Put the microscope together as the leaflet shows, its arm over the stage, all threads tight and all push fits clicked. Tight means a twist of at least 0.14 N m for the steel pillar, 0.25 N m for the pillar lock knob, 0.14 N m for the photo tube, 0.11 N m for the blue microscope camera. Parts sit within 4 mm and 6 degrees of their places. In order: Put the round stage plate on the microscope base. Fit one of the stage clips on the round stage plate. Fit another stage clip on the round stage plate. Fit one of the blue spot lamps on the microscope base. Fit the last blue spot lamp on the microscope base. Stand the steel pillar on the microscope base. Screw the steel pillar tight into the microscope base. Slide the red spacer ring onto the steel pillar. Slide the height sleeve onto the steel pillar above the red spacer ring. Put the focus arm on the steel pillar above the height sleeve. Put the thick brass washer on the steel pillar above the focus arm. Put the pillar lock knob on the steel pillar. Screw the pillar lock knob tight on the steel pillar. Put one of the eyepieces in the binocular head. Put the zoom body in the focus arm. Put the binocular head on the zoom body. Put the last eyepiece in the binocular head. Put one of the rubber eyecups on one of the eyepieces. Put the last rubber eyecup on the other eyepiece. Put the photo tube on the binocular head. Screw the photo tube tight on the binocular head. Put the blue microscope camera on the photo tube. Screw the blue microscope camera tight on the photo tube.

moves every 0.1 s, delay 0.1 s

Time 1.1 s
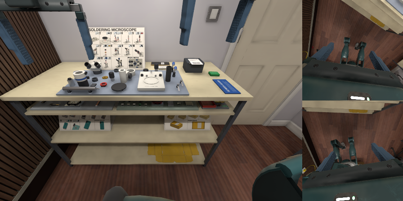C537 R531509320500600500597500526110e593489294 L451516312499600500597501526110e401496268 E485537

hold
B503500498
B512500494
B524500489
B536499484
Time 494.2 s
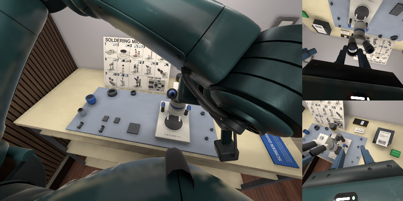C546 R570551318475571566593500536048e633534229 L528555307514571569402500520033e460497309 E510546

hold
L501501499
hold
L502502500
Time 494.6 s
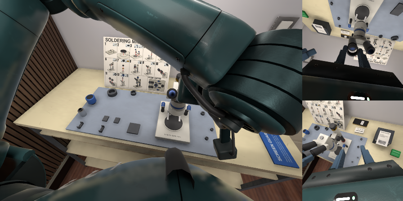C546 R570551318475571566593500536048e633534229 L529555308514571569402500520033e460498309 E510546

L502502500
hold
L500500499500500499500
hold
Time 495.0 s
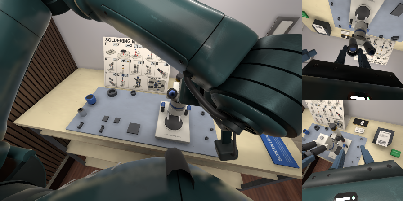C546 R570551318475571566593500536048e633534229 L529556307514571569402500520033e461498309 E510546

hold
hold
L499501501
hold
L499501501
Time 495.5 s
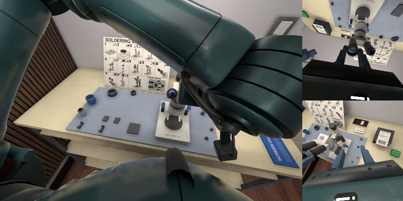C546 R570551318475571566593500536048e633534229 L529556308514571569402501520033e460498309 E510546

L500501501
hold
L500501501
L500501501
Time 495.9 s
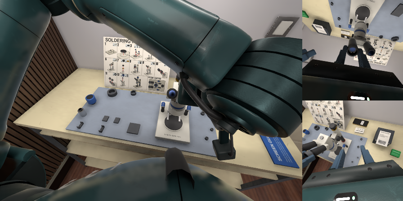C546 R570551318475571566593500536048e633534229 L529556308514571569402501520033e460498309 E510546

hold
L501500501
L501501501
L500501501
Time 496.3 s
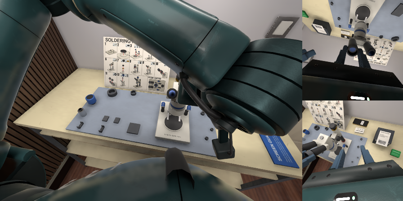C546 R570551318475571566593500536048e633534229 L529556308514571569402501520033e460498309 E510546

L500501501
L500501501
hold
L500501501
hold
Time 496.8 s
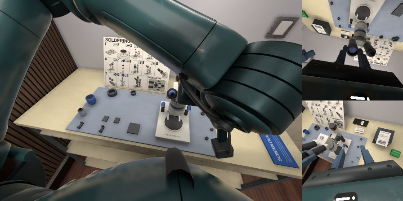C546 R570551318475571566593500536048e633534229 L529557309514571569402501520033e460499310 E510546

L500501501
L500501501
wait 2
L500501501499500500514
hold
L501501501500500500500
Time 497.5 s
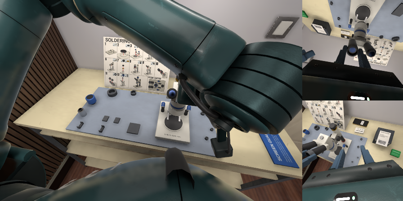C546 R570551318475571566593500536048e633534229 L529557309514571569402501520038e460499310 E510546

L501500500
hold
hold
hold
L498497496
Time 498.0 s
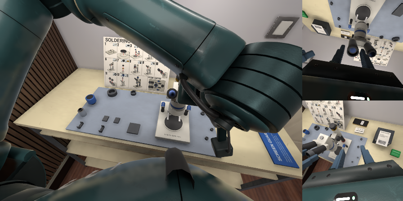C546 R570551318475571566593500536048e633534229 L529557309514571569402501520047e460499310 E510546

L497493492
L496488488
L495485487500500500505
L489487489
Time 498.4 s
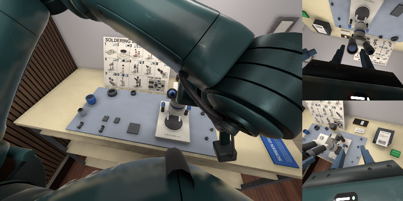C546 R570551318475571566593500536048e633534229 L528555306514571569402501520047e460497309 E510546

L482491494499499501500
L472494500498499501500
L465497506497499501500
L463502511497499501500
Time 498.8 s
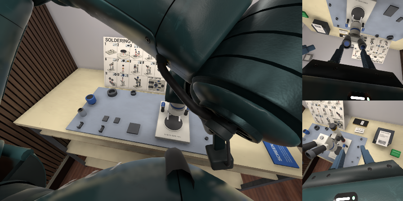C546 R570551318475571566593500536048e633534229 L521550303514572568402500519052e453495309 E510546

L465505513496499501500
L467507515495500501500
L468509517494500501500
L468512521493500502500
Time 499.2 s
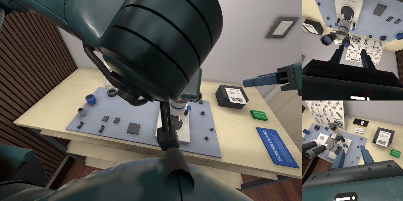C546 R570551318475571566593500536048e633534229 L505552309513576564402501519052e434500312 E510546

L468514523492500502500
L469514524492499502500e455522494
L470512525492499502500e459520490
L475513526492500502500
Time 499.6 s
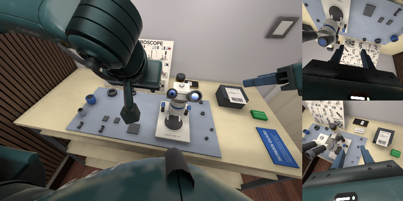C546 R572550318475571566593500536048e635533229 L493556318511583555402500518052e416509312 E510546

L479516526493500501500
L485520528493500501500
L489521530492500501500
L491521531492500502500
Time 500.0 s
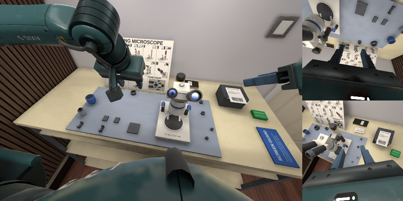C546 R572549318475571566593500536048e635533229 L484563330509589545402501519052e404517309 E510546

L491520531492500502500
L491519531493499501500
L492520532493499501500
L493520531492500502500e507507506
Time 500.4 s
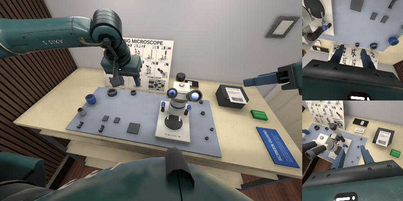C546 R572549318475571566593500536048e635533229 L480572344507594533402500518052e403524310 E510546

L494521530492500502500e509506507
L494520529493500501500
L493521528493500501500
L493522529493500501500
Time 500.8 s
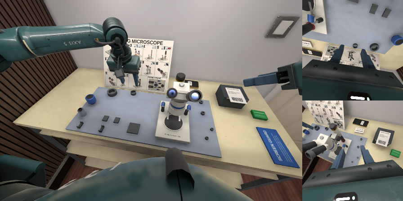C546 R572549318475571566593500536048e635532229 L477581357504598521402500518052e407528313 E510546

L493523530492500502500
L493525530493500502500
L495526528494500501500
L497528525494500501500
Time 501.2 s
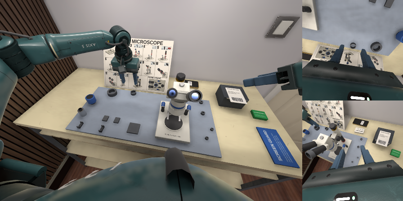C546 R572550318475571566593500536048e635533229 L474591370502600509402500518052e415533317 E510546

L499530522494500501500
L500531518496500501500
L499530514497500501500
L499526509
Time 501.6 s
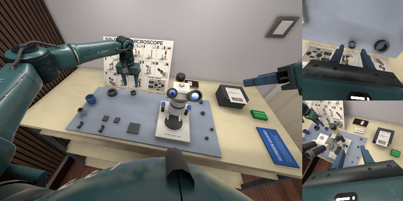C546 R572550318475571566593500536048e635533229 L473604379501600500402501518052e425540321 E510546

L501521505
L501516502
L501513501
hold
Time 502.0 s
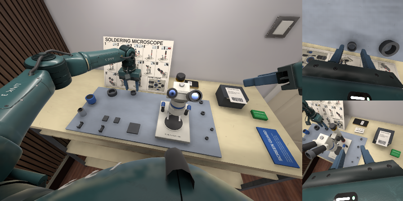C546 R572549318475571566593500536048e635533229 L473613382500600499402500518052e430545322 E510546

L500502500
hold
L500500500
L500500500500500500492
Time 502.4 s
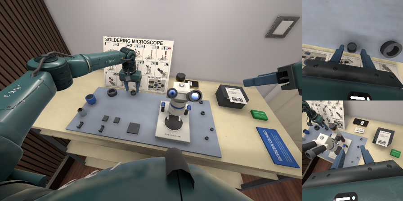C546 R572549318475571566593500536048e635533229 L473615382500600499402500518052e431546322 E510546

L500502500
L500504501
L501507501
L501508500
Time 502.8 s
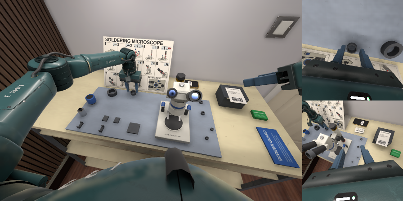C546 R572549318475571566593500536048e635533229 L473616382500600499402500518044e431546322 E510546

L501509500
L501509501
L501508501500500499500
L501505501
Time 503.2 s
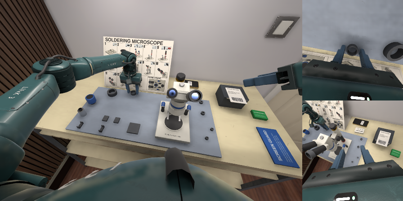C546 R572549318475571566593500536048e635533229 L474620383500600499402500518044e432548322 E510546

hold
hold
hold
L500500500500500500460
L500500500500500500460
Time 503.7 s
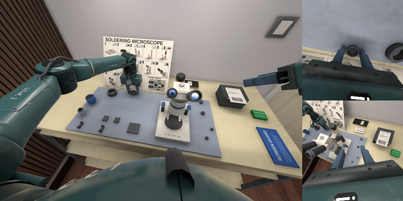C546 R572550318475571566593500536048e635533229 L474621383501600499402501518044e433549322 E510546

L500500500500500500460
L500500500500500500465
hold
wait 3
L499495500
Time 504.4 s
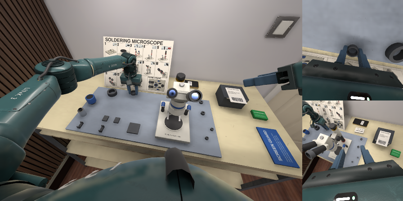C546 R572550318475571566593500536048e635533229 L474621383501600499402501518032e433549322 E510546

L499489499
L499483498
L500480496
L500476494
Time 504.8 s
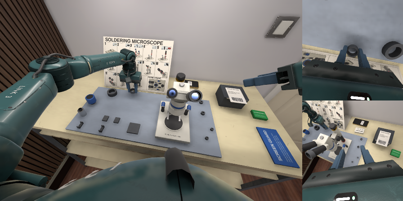C546 R572550318475571566593500536048e635533229 L473616382501600499402501518032e431547322 E510546

L499473492501500500500
L500471487503500500500
L501470481504500500500
L502470477505500499500
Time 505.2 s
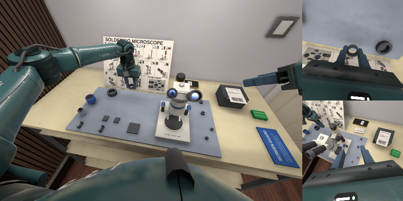C546 R572550318475571566593500536048e635533229 L474604378501600503402500518032e424541321 E510546

L502470475505500499500e475481490
L502471475505500499500e478481490
L504472475505500499500
L505474475506500499500
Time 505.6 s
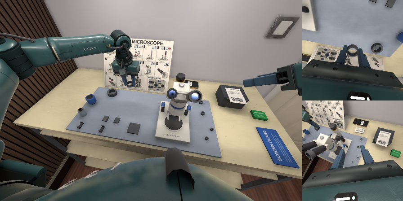C546 R570551318475571566593500536048e633534229 L472592367502599511402500518032e411535317 E510546

L504476474506500499500
L505476473506500498500
L507476472507500498500
L510478472509500499500
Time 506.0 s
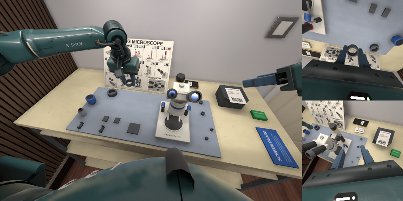C546 R570551318475571566593500536048e633534229 L475582355505598521402501518032e404530312 E510546

L511479472510500499500
L512480472510500498500
L513480470510500498500
L513481469510500498500
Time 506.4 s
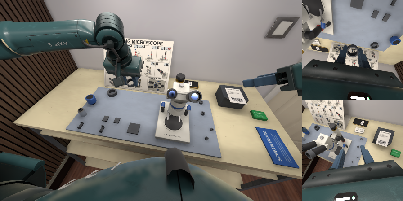C546 R570551318475571566593500536048e633534229 L479573343507593536402500518032e402525310 E510546

L513481468510500498500e506483499
L513482468510500498500
L513481469510500498500
L514482470510500498500
